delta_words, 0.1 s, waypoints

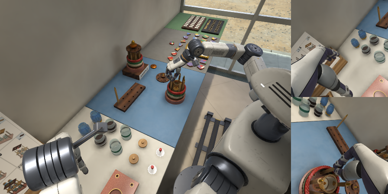R 146 612 703, -1 100 0, -100 -1 -1, 0, tips 14 38 125, 23 48 125, 6 54 125, -10 41 63, -21 39 57. L -230 462 181, 0 100 0, 68 0 -73, 96, tips 15 12 123, 21 -106 124, 4 -106 125, -13 -107 122, -28 -104 102. Base. Camera 792, -2 74 67, 100 3 0

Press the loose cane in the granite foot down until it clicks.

R left 3 down 8 tipaway 0t502508498i500500499m500495498r500500498l500500499 L right 0 B500499500
